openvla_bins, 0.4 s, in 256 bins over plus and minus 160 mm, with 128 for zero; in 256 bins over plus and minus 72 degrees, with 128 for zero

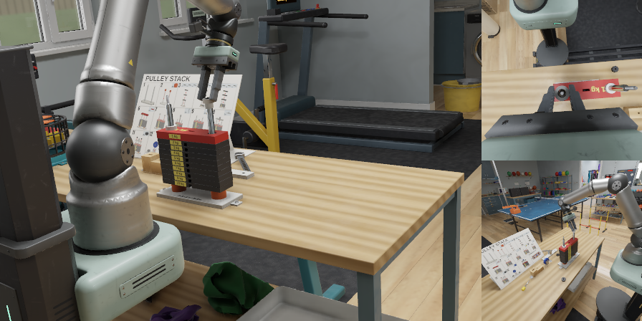R -81 -159 1395, -20 97 -10, -80 -10 59, 28. Base. Camera 1294, -9 -95 -28

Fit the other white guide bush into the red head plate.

128 132 129 128 128 128 0 128 128 128
